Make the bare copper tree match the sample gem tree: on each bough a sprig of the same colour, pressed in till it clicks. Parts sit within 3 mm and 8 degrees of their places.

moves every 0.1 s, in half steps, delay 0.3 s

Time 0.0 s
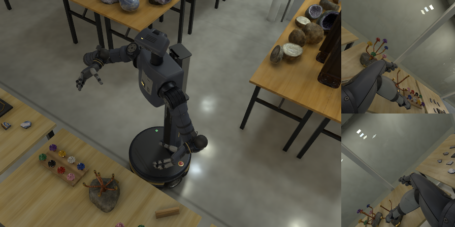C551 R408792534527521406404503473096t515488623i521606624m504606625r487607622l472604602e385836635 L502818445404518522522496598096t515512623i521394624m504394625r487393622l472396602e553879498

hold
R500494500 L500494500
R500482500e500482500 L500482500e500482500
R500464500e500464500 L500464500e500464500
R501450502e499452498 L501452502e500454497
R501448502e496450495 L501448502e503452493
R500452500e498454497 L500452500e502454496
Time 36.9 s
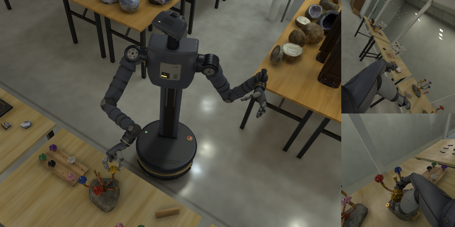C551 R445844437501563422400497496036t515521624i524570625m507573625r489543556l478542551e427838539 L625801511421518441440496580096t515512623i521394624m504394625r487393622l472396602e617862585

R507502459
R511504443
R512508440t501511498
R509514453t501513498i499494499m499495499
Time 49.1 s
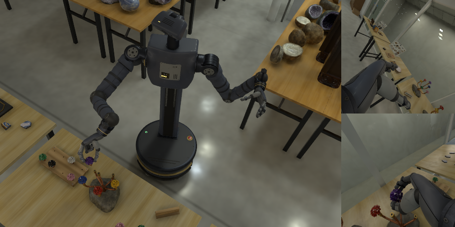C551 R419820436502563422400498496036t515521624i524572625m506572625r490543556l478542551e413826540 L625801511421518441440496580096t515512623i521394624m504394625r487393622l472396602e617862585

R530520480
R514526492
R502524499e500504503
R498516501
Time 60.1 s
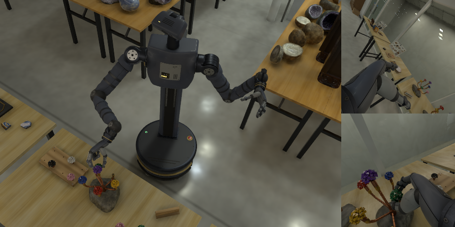C551 R429851443512563423403493478036t515521624i523571625m506572626r489543556l478542551e412842554 L625801511421518441440496580096t515512623i521394624m504394625r487393622l472396602e617862585

hold
hold
R518502504
R538506506
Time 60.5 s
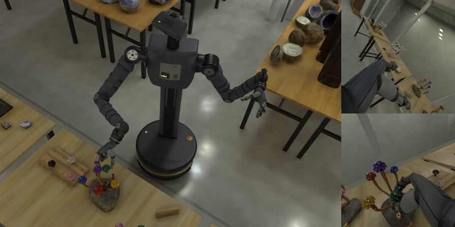C551 R434852443512563423403493478036t515521624i523571625m506572626r489543556l478542551e414842553 L625801511421518441440496580096t515512623i521394624m504394625r487393622l472396602e617862585

R541516507
R526526505
R512526503
R503522500
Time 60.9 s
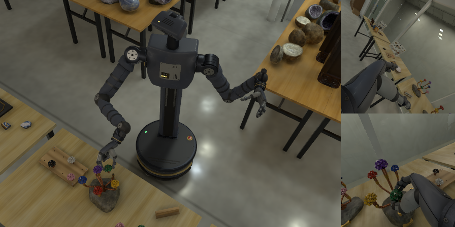C551 R439852443513563423403493478036t515521624i523571625m506572626r489543556l478542551e417844552 L625801511421518441440496580096t515512623i521394624m504394625r487393622l472396602e617862585

R498518501
R498514501
R500508500
hold
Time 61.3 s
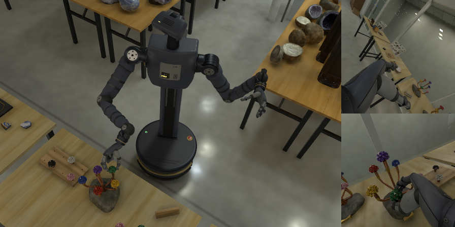C551 R441858444512563423403493478036t515521624i523571625m506572626r489543556l478542551e419847553 L625801511421518441440496580096t515512623i521394624m504394625r487393622l472396602e617862585

hold
hold
R500508500t500522494i499489497m500487495r500500501
R500518500t502531490i498485496m500483494e498500501
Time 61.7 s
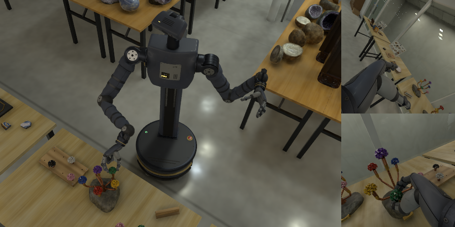C551 R441859444512563423403493478036t515521624i523571625m506572626r489543556l478542551e419847554 L625801511421518441440496580096t515512623i521394624m504394625r487393622l472396602e617862585

R500524500t502531490i498484496
R500526503t502532490i498484496m500482494r500500499
R501530502
R500534500t500531490
hold
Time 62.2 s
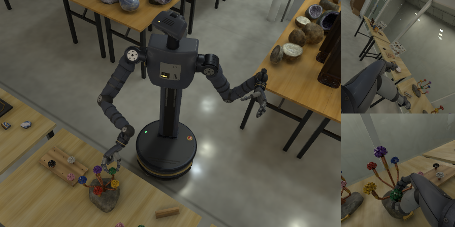C551 R441861444512562423403492478035t516522624i523571625m506572625r490543557l478542551e419847554 L625801511421518441440496580096t515512623i521394624m504394625r487393622l472396602e617862585

R500532500t501532489
hold
hold
R502518499t500530490i497484496m498483494
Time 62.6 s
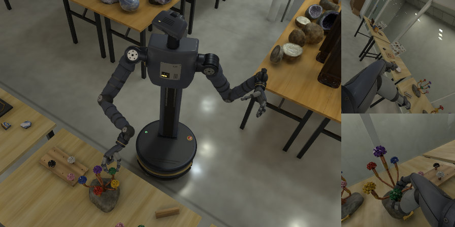C551 R441862444512561421403492478034t518523624i525571625m507572625r490543556l478542551e419848555 L625801512421518441440496580096t515512623i521394624m504394625r487393622l472396602e617862585

R502504499
R502496499
R500490500t501529491i498485496m499484495
R500490500
hold
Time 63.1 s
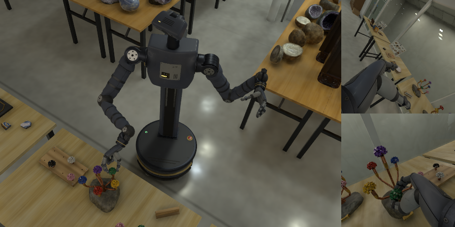C551 R441861444512562423403492478034t516523624i524571625m506572625r490543556l478542551e419847554 L625801511421518441440496580096t515512623i521394624m504394625r487393622l472396602e617862585

hold
R501496502t502515497i499493499m501492498
R500498503t501500500i500501500m501500500
Rt501499500i500502500m500501500
R501496502t500498500i500503500m500503500
R501486502t500497500i500504500m499504500
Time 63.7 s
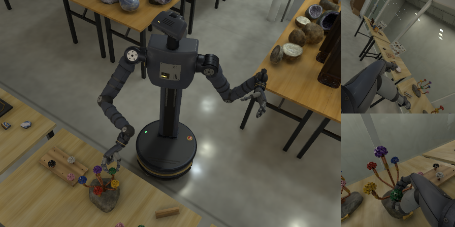C551 R441861444512563423403493479035t515522624i524570625m505573626r490543556l478542551e419847554 L625801511421518441440496580096t515512623i521394624m504394625r487393622l472396602e617862585

R497476502t500492499i500508500m500507499r500499502l500499501e491488495
R477464510502498499500t500492500i500507500m501508499r501497503l500500503e472480504
R454458516502496499500t500495500i500505500m501504499r500498506l501498504e455476517
R428474518503492498500r500499504l501498506e443474534
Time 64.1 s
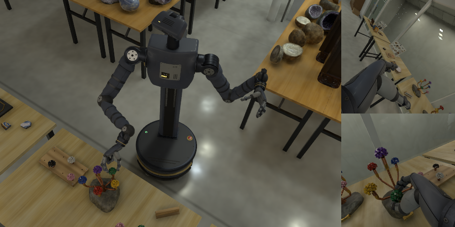C551 R441859444512563423403493478041t515519624i524574625m505576626r490543556l478542551e419847554 L625801511421518441440496580096t515512623i521394624m504394625r487393622l472396602e617862585

R411496516505490496500r500500503e440472547
R404516514505488496500m500499500r500501504l500499504e444472551
R405528508505488496500e450474549
R408536506505488496500r500500502e459476542
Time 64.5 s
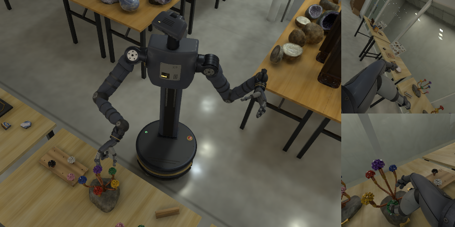C551 R430852447516564425403494474055t515512624i524581625m506582625r490540561l478539556e407841560 L625801511421518441440496580096t515512623i521394624m504394625r487393622l472396602e617862585

R410540504505490496500r500500502e467476536
R413544502503492498500r500499501e475480527
R414548501503492498500l501500500
R420552499
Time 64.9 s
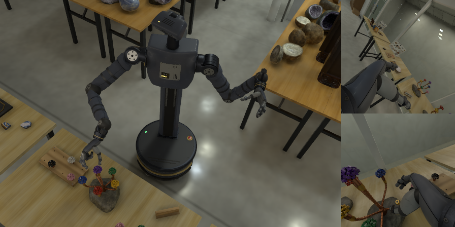C551 R410858449524566429406498466054t515512624i524581625m506581625r490541565l478539559e398835569 L625801511421518441440496580096t515512623i521394624m504394625r487393622l472396602e617862585

R429552497
R446544496
R465532497
R483516498
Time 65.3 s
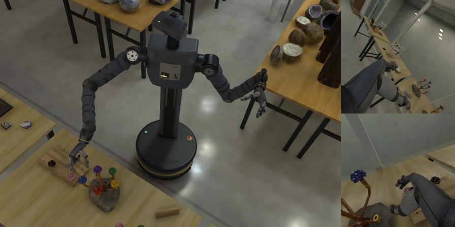C551 R395867449529567431408500462054t515512624i524581625m506581625r490540566l479539559e396833572 L625801511421518441440496580096t515512623i521394624m504394625r487393622l472396602e617862585

hold
hold
hold
R485508497
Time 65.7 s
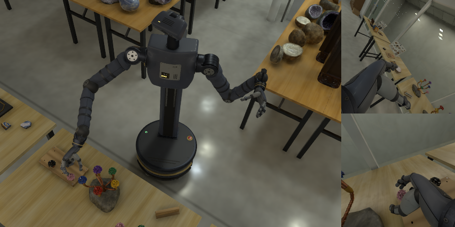C551 R386875448529567431408500462054t515512624i524581625m506581625r490540566l479539559e397834571 L625801511421518441440496580096t515512623i521394624m504394625r487393622l472396602e617862585

R469518493
R467534493
R475544494t500504500i500497500m500496500
R486542495i500498500m500499500
R496532498i500497500m500498500
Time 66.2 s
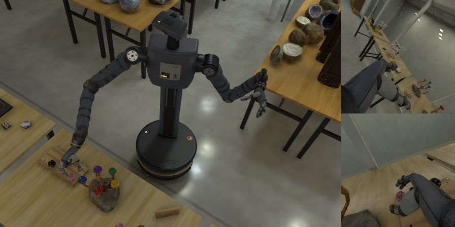C551 R383876447528567431408500462054t515512624i524581625m506581625r490540566l479539559e397834570 L625801511421518441440496580096t515512623i521394624m504394625r487393622l472396602e617862585

R498518501t500504500i500498500m500498500
R501506502t500509499i499495499m500495499r500500498l500501498
Rt500499500i499500500m500499500r500500501l500500501
Rt500502500i500496500m500497500r500500501l500500501
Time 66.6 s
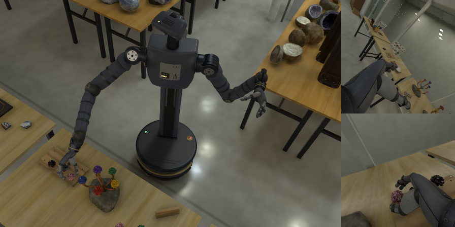C551 R380885446529567431408500462048t515516624i524578625m506579625r490540566l479539559e400837567 L625801511421518441440496580096t515512623i521394624m504394625r487393622l472396602e617862585

Rt500503501i500496501m500496501
Rt500504500
Rt500501500i500495500m500499500
Rt500503499i500498499m500499499
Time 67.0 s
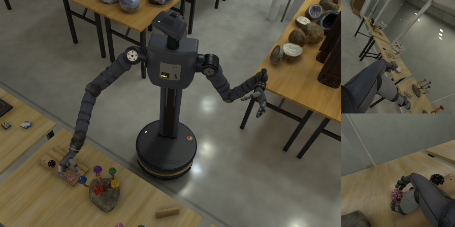C551 R380886447528567431408500462043t515518624i523576625m506577625r490540566l479539560e400837567 L625801511421518441440496580096t515512623i521394624m504394625r487393622l472396602e617862585

Rt501509499i500496499m500496499r500500498l500500498
Rt501515497i499495498m500494498r500500497l501500497
Rt501511498i499495499m500495499
Rt501511498m500495499r500500497l501501497
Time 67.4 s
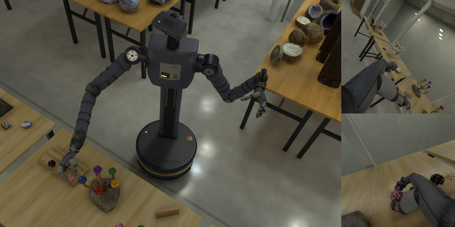C551 R380886446528567431408500462038t515520624i524572625m506574625r490540566l479539560e400837567 L625801511421518441440496580096t515512623i521394624m504394625r487393622l472396602e617862585

Ri500494499r500500497
Rm500494499l500500498
Rr500500497l500500498
Rt500511498i499494499l500500498
R500498500t500512498m500494498r500501497l500501498
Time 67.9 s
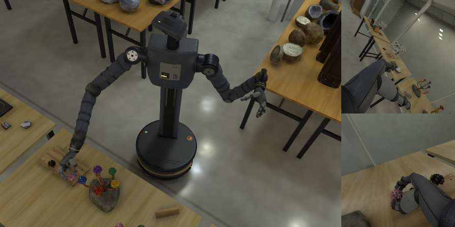C551 R380886446528567431408500462036t515522624i524572625m506574625r490540562l479540555e400837567 L625801511421518441440496580096t515512623i521394624m504394625r487393622l472396602e617862585

R500486500r500501497l500501498e491488502
R500468500t501512498l500501498
R507448499t501513497i499494499r500501498
R520434500m500493498l500501499
R537422499i499493499r499501499
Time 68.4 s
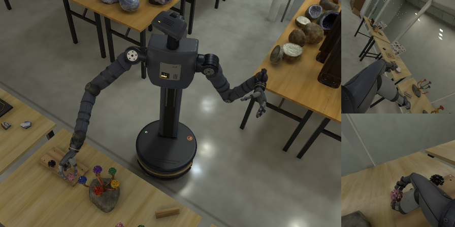C551 R380883446528567431408500462036t515522624i524571625m506574625r490541557l478541552e399835567 L625801511421518441440496580096t515512623i521394624m504394625r487393622l472396602e617862585

R552420498500502500500t501513497r499502499
R562422495500510503500t501514497e497492492
R565424495499520506500e508500481
R568428496499522506500e518506471
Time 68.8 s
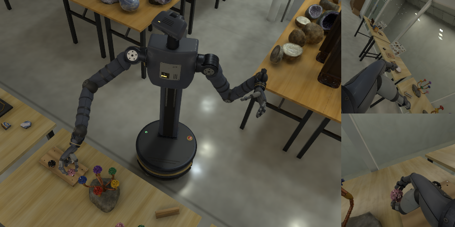C551 R387867446528567431407500463036t515522624i524571625m506574625r490542556l478542551e396832569 L625801511421518441440496580096t515512623i521394624m504394625r487393622l472396602e617862585

R566434497498520504500e521508466
R553450497e518504471
R536468497498504501500e511500481
R519484498
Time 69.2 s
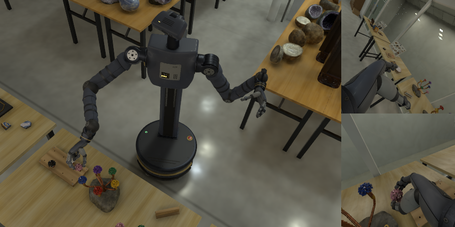C551 R399853445516567428403497475036t515522624i524571625m506574625r490543556l478542551e397832566 L625801511421518441440496580096t515512623i521394624m504394625r487393622l472396602e617862585

hold
hold
hold
R517502502
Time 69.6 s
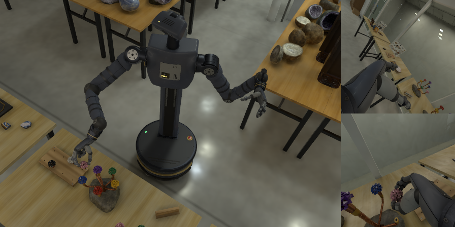C551 R405847445513566426402496478036t515522624i524571625m506574625r490543556l478542551e400833562 L625801511421518441440496580096t515512623i521394624m504394625r487393622l472396602e617862585

R535504506
R550508509
R550512509
R535520506
R517524502
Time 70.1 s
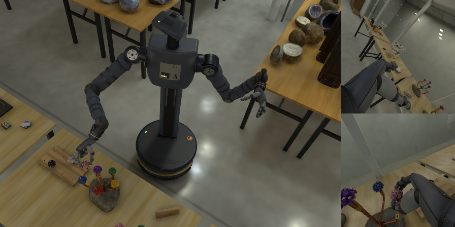C551 R409848446513567427402496478036t515522624i524571625m506574625r490543556l478542551e401834561 L625801511421518441440496580096t515512623i521394624m504394625r487393622l472396602e617862585

R506524501
R500518500
R500514500
R500512500
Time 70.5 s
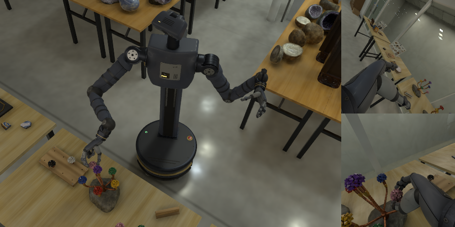C551 R416852447513567427402496478036t515522624i524571625m506574625r490543556l478542551e404838561 L625801511421518441440496580096t515512623i521394624m504394625r487393622l472396602e617862585

R500508500
Re496494498
hold
R498500501
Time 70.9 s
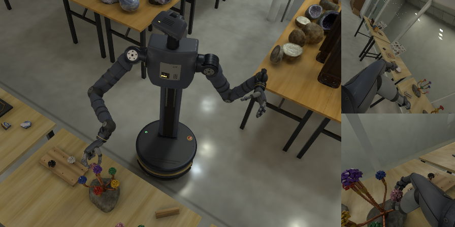C551 R416855447513567427402496478036t515522624i524571625m506574625r490543556l478542551e405839561 L625801511421518441440496580096t515512623i521394624m504394625r487393622l472396602e617862585

Rt502518496i499491498m500491497
R500508500t504528492i498486496m500486495r500500501
R500516500t504532490i498484496m500484495
R500524500i498483496m500484495
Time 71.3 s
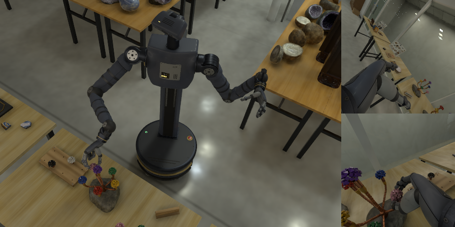C551 R416856447513567427402496478036t515522624i524571625m506574625r490543556l478542551e404838561 L625801511421518441440496580096t515512623i521394624m504394625r487393622l472396602e617862585

R500528503t503532489r500500499
R500532500t501532489i498483495
R500536497
hold
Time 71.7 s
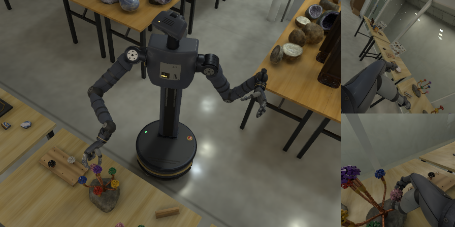C551 R416857447513566426403495478034t518523624i524571625m506573625r490543557l478542551e404839562 L625801511421518441440496580096t515512623i521394624m504394625r487393622l472396602e617862585

hold
R500532497
hold
R500530497
